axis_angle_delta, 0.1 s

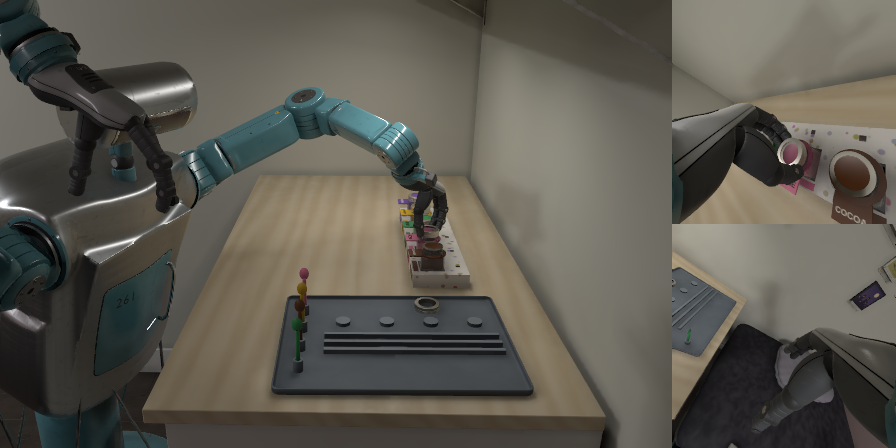R 444 -314 360, 0 0 -100, 100 0 0, 96, tips 15 -12 123, 21 106 124, 4 106 125. L 645 392 86, 0 0 -100, -37 -93 0, 40, tips 16 -20 124, 24 -75 125, 7 -74 125. Base. Camera 880 -840 566, -32 88 -36, 94 34 0

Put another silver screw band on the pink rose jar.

right position: 0.0 0.0 0.0; rotation: -0.86 0.23 -0.45 0.1
left position: 0.0 0.0 -0.1; rotation: 0.00 0.00 -1.00 26.5; gripper: 2.5; thumb: 0.1 -1.9 -0.4; index: -0.1 1.0 -0.2; middle: 0.0 0.9 -0.2
base: 0.0 0.0 0.0
